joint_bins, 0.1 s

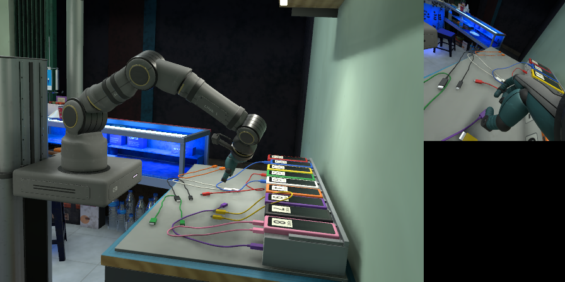R joints 22 51 24 75 18 78 -93, 476 47 944, -34 0 -94, 0 100 0, 14, tips 14 21 91, 14 58 92, 5 37 62. Torso joints 587. Base. Camera 618 -1055 1250, -16 97 -17, 98 18 6

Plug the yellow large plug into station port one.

128 128 128 128 128 128 128 45 128 128 128 128 128 128 128 128 128 128 128 116 128
